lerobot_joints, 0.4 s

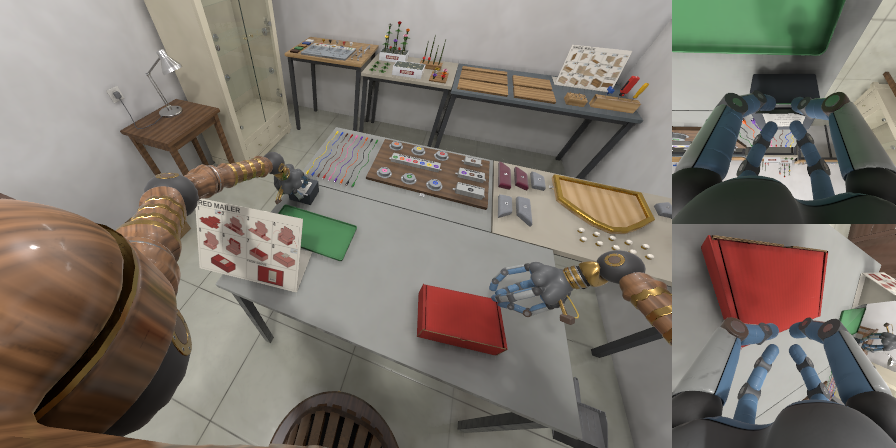R joints 68 63 -96 83 104 -80 -40, 626 -324 159, -14 63 -77, 65 64 40, 29, tips 0 -24 179, 24 0 179, 0 25 179, -24 0 179. L joints 51 71 -105 56 74 -38 -31, 899 531 98, 50 1 -87, -62 70 -35, 37, tips 0 28 180, 31 1 181, 0 -28 179, -26 0 179. Torso joints 511. Base. Camera 110 28 931, 60 23 -77, 36 -93 0
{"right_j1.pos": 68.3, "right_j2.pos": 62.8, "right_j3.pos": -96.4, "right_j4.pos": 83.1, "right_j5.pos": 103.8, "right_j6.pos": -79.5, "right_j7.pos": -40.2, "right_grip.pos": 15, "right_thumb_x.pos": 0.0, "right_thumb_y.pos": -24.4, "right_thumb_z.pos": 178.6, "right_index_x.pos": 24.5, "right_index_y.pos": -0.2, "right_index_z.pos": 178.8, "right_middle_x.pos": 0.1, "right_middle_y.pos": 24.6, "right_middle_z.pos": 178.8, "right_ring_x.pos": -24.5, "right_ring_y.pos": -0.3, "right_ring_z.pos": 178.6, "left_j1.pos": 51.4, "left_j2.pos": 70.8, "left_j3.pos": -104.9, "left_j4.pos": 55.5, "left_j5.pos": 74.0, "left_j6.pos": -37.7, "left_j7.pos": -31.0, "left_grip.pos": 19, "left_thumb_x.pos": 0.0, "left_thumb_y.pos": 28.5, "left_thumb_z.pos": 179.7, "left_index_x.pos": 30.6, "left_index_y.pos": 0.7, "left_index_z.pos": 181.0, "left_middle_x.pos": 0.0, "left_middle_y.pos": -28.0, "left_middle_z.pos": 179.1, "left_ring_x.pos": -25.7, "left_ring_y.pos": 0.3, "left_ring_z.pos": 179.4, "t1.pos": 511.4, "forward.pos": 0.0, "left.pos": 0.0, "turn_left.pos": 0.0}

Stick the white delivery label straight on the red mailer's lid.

{"right_j1.pos": 68.4, "right_j2.pos": 62.8, "right_j3.pos": -96.4, "right_j4.pos": 83.2, "right_j5.pos": 103.8, "right_j6.pos": -79.5, "right_j7.pos": -40.2, "right_grip.pos": 15, "right_thumb_x.pos": 0.0, "right_thumb_y.pos": -24.5, "right_thumb_z.pos": 178.6, "right_index_x.pos": 24.2, "right_index_y.pos": 0.0, "right_index_z.pos": 178.5, "right_middle_x.pos": 0.2, "right_middle_y.pos": 24.4, "right_middle_z.pos": 178.5, "right_ring_x.pos": -24.7, "right_ring_y.pos": -0.1, "right_ring_z.pos": 178.4, "left_j1.pos": 51.6, "left_j2.pos": 71.2, "left_j3.pos": -104.7, "left_j4.pos": 56.0, "left_j5.pos": 74.0, "left_j6.pos": -38.0, "left_j7.pos": -30.9, "left_grip.pos": 15, "left_thumb_x.pos": 0.0, "left_thumb_y.pos": 28.2, "left_thumb_z.pos": 178.7, "left_index_x.pos": 20.3, "left_index_y.pos": -0.2, "left_index_z.pos": 178.7, "left_middle_x.pos": 0.0, "left_middle_y.pos": -20.6, "left_middle_z.pos": 178.6, "left_ring_x.pos": -16.6, "left_ring_y.pos": 0.3, "left_ring_z.pos": 179.0, "t1.pos": 511.6, "forward.pos": 0.1, "left.pos": 0.0, "turn_left.pos": 0.0}
